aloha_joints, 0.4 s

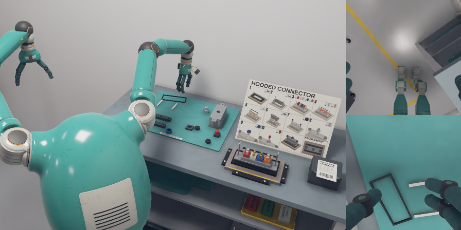R joints 136 52 131 63 43 74 -12, 436 -640 124, 0 0 -100, -53 85 0, 54, tips 0 -36 145, 12 35 147, -12 35 147. L joints 128 45 -74 64 -72 108 -39, 552 98 273, 0 0 -100, 0 -100 0, 126, tips 0 75 145, 12 -74 147, -12 -74 147. Torso joints 435. Base. Camera -999 208 1031, 73 -40 -55, -46 -89 4
[2.242, 0.787, -1.293, 1.114, -1.258, 1.886, -0.689, 1.00, 0.000, 0.075, 0.145, 0.012, -0.074, 0.147, -0.012, -0.074, 0.147, 2.371, 0.899, 2.279, 1.103, 0.743, 1.291, -0.202, 0.43, 0.000, -0.036, 0.145, 0.012, 0.035, 0.147, -0.012, 0.035, 0.147, 0.435, 0.000, 0.000, 0.000]

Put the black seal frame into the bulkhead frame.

[2.253, 0.791, -1.305, 1.116, -1.247, 1.883, -0.689, 1.00, 0.000, 0.075, 0.145, 0.012, -0.074, 0.147, -0.012, -0.074, 0.147, 2.091, 0.846, 2.248, 0.804, 1.007, 1.425, -0.365, 0.43, 0.000, -0.037, 0.145, 0.012, 0.035, 0.147, -0.012, 0.035, 0.146, 0.435, 0.000, 0.000, 0.000]
